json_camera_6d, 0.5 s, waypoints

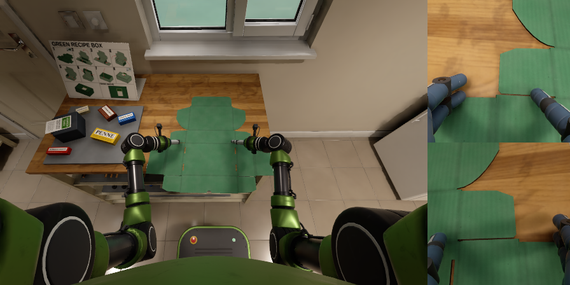R 173 -5 932, -4 -7 100, 100 -1 4, 126, tips 0 -75 146, 12 74 147, -12 75 146. L -231 -8 932, 4 -8 100, 100 3 -4, 79, tips 0 49 146, 12 -47 147, -12 -49 147. Base. Head 0 60. Camera 1647, 0 -50 -87
{"right": {"position": [0.173, -0.005, 0.932], "rotation": [-0.008, -0.997, -0.073, 0.999, -0.011, 0.042], "gripper": 0.126, "thumb": [0.000, -0.075, 0.146], "index": [0.012, 0.074, 0.147], "middle": [-0.012, 0.075, 0.146]}, "left": {"position": [-0.231, -0.008, 0.932], "rotation": [0.024, -0.996, -0.082, 0.999, 0.027, -0.039], "gripper": 0.079, "thumb": [0.000, 0.049, 0.146], "index": [0.012, -0.047, 0.147], "middle": [-0.012, -0.049, 0.147]}, "base": [0.000, 0.000, 0.000], "head": [-0.001, 1.046]}

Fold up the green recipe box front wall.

{"right": {"position": [0.169, -0.012, 0.905], "rotation": [0.079, -0.997, 0.022, 0.991, 0.081, 0.105], "gripper": 0.126, "thumb": [0.000, -0.075, 0.146], "index": [0.012, 0.074, 0.147], "middle": [-0.012, 0.071, 0.148]}, "left": {"position": [-0.208, 0.007, 0.895], "rotation": [0.074, -0.997, 0.002, 0.997, 0.074, 0.008], "gripper": 0.079, "thumb": [0.000, 0.049, 0.146], "index": [0.012, -0.047, 0.147], "middle": [-0.012, -0.047, 0.148]}, "base": [0.000, 0.000, -0.001], "head": [-0.003, 1.046]}
